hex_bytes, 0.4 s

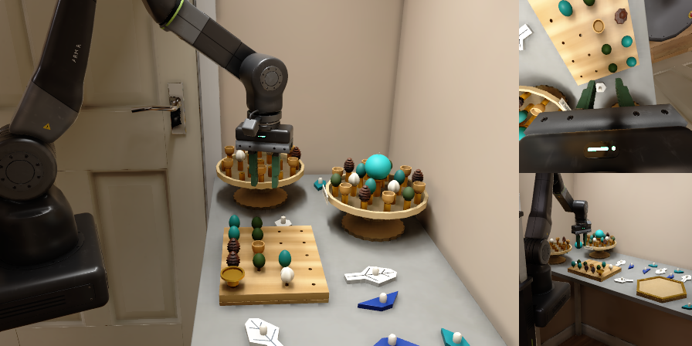R 7 405 928, 0 100 1, -97 0 23, 34. Base. Camera 559, 0 39 92, 100 1 0

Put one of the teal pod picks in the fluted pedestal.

BD15F69E0800800800B1A800800800
